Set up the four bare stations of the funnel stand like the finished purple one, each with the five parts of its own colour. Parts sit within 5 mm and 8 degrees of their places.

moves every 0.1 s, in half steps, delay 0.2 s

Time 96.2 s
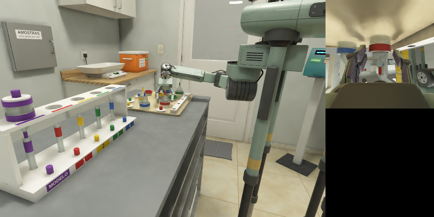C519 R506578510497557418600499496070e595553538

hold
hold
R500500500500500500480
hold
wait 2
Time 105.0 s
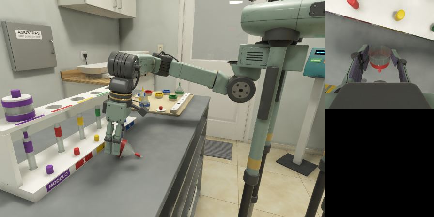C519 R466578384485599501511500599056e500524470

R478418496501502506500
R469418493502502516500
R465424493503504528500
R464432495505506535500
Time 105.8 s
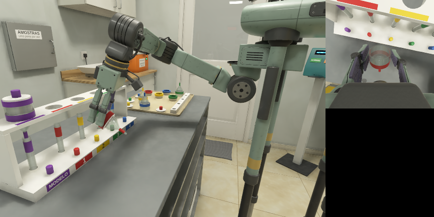C519 R456551382462592505515500599056e504508465

R466444495507506537500e500492482
R464444495508506539500e500496482
R464446495509504537500e504488480
R462446494509506537500e504488480
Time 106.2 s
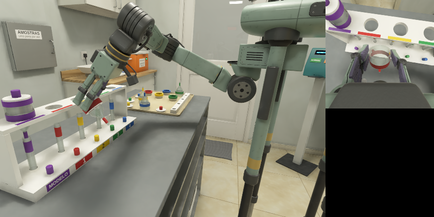C519 R449539381439579512520501598056e505506461

R462446494509506537500e498500478
R458448494509506537500e500498478
R454450496511504537500e502492478
R452452493511504535500e496504476
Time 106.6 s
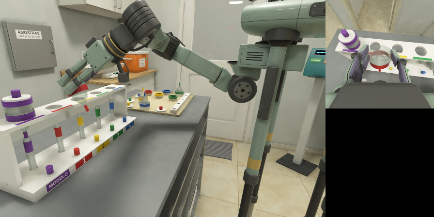C519 R441527380421559519523501597056e505505456

R452466493509504531500e490516477
R458492494507504527500
R468520497508504525500
R482546496506502519500
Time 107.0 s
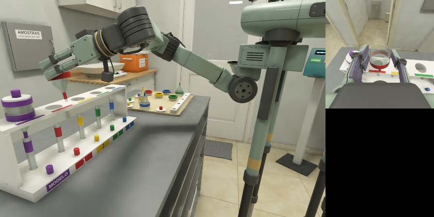C519 R431518379411537525527500596056e504506451

R492564499
R500564500500500502500e494516501
R500548502
R500528500
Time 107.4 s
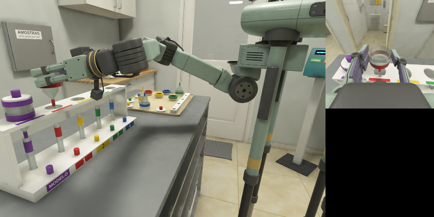C519 R427526378407523528529499596056e502510449

R500512500
hold
hold
R500506502500500502500
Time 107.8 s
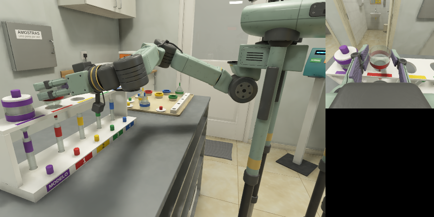C519 R427533378407524528529500596056e501512449

R500514502
R500520502502500502500
R500520500
R500522500
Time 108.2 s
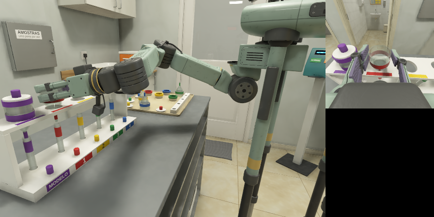C519 R427535378407523528529500596056e501512450

R500520500
R500512500
hold
hold
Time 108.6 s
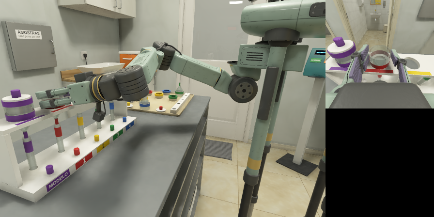C519 R427539379407522528529500596056e501514449

R500500500500500500514
hold
hold
hold
hold
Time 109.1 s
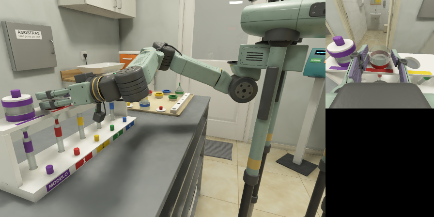C519 R427539379407522528529500596061e500514449

hold
R502496498
R515480495
R529462493
R539452494
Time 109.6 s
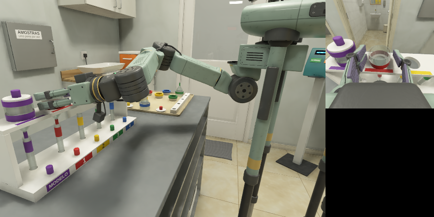C519 R427539378407522528529500596070e501514449

R544448504
R547456537e514472542
R551462571e519472574
R549478597e523476597
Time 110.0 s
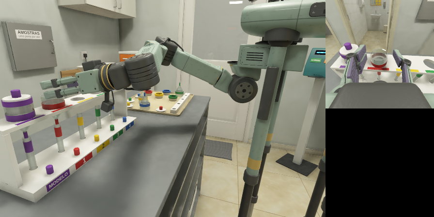C519 R434530378407522528529499596070e503509450

R544490605e528482603
R542502610e534490608
R540506610e540496606
R538510612e546500607
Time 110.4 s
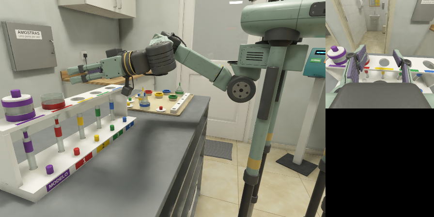C519 R445524395406522528528500596070e508503468

R536514612e552506605
R536516612e560514606
R536518610e567520603
R532518606495504493500e569526597
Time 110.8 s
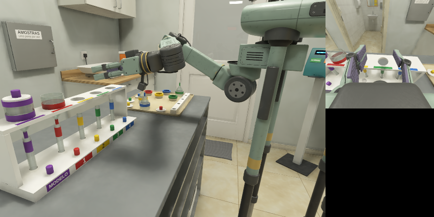C519 R453526418406522527528500596070e517503491

R529518597491508487500e564528582
R524516583486512481500e550530561
R520514568480516474500
R517514556477518472500
